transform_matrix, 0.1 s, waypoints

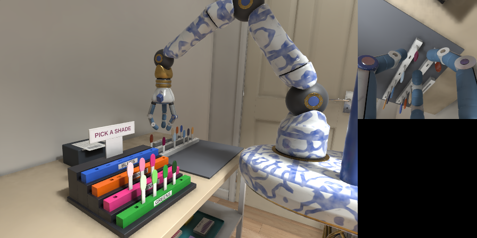R 525 105 147, 0 1 -100, 100 0 0, 35, tips 0 -26 147, 22 12 146, -22 13 146. Base. Camera 28 758 325, 53 -83 -18, -84 -55 3
matrix: -0.002 1.000 0.000 0.525 1.000 0.002 0.013 0.105 0.013 0.000 -1.000 0.147; gripper: 0.035; thumb: 0.000 -0.026 0.147; index: 0.022 0.012 0.146; middle: -0.022 0.013 0.146
base: 0.000 0.000 0.000

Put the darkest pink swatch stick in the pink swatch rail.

matrix: -0.002 1.000 0.007 0.541 1.000 0.002 0.004 0.079 0.004 0.007 -1.000 0.118; gripper: 0.036; index: 0.022 0.013 0.146; middle: -0.023 0.012 0.147
base: 0.001 0.000 0.000
